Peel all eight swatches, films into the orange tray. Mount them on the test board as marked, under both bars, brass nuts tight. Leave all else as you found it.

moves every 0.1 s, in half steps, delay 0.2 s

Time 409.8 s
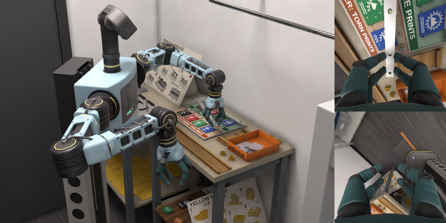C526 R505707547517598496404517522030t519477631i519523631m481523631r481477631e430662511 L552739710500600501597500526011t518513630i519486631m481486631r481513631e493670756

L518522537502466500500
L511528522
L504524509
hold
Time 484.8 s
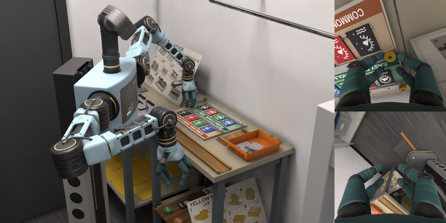C526 R505707547517598496404517522030t519477631i519523631m481523631r481477631e431663511 L524747780505600501470500595027t518522631i519479631m481478631r481521631e471639758

hold
hold
hold
L498498498500502500500t500496500i500505500m500504500r500495500
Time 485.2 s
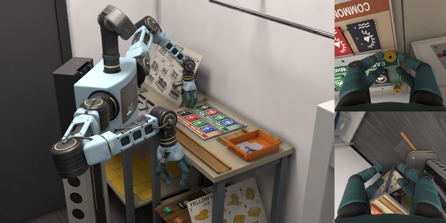C526 R505707547517598496404517522030t519477631i519523631m481523631r481477631e431663511 L524747780505600501465500594027t518522631i519479631m481478631r481521631e471639757

hold
L498498498500504500500t500496500i500505500m500504500r500495500
L498498498500510500500t501500500i500499500m500504500r500496500
L498498492502548498500i500499500m500504500
L499498486501594496500t500497499i500506498m500503499r500496499
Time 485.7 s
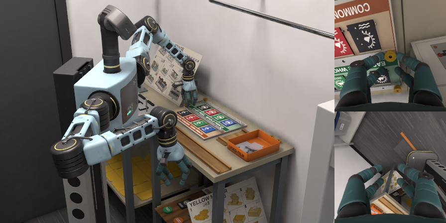C526 R505707547517598496404517522030t519477631i519523631m481523631r481477631e431663511 L524747780505600501466500594021t518519631i519482631m481482631r481517631e471639757

L498500480500628500500t500490497i500516495m500511496r500488495
L495500477501642506500t500485494i500525489m500519491r500480490
L489500478504646509500t500484493i500526488m500519491r500481490
L486500481506648509500t500483493r500487493e489512504
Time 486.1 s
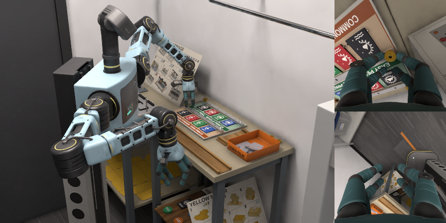C526 R505707547517598496404517522030t519477631i519523631m481523631r481477631e431663511 L524747778506600499517500599020t519518631i519482631m481489629r481509629e469640758

L482500483505648505500r500488494
L479498486502648502500t500484494
L476498491500648500500
L474498495500648500500
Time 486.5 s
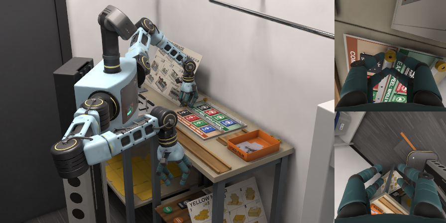C526 R505707547517598496404517522030t519477631i519523631m481523631r481477631e431663511 L523747775500600500579500562018t519517630i519483631m481494627r481505627e467641759

L474498501500648500500
L475498505498650500500
L478496511493648506500e481516506
L481496514490648510500e489524508
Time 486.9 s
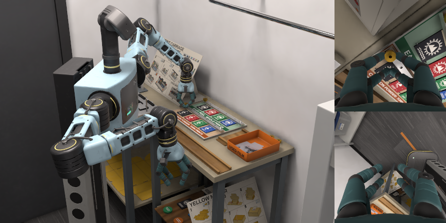C526 R505707547517598496404517522030t519477631i519523631m481523631r481477631e431663511 L519747774500600500598500482018t519517630i519483631m481493627r481505627e464641759

L485496517491648514500
L490496520493648514500
L494496522497648507500
L496498519498642498500
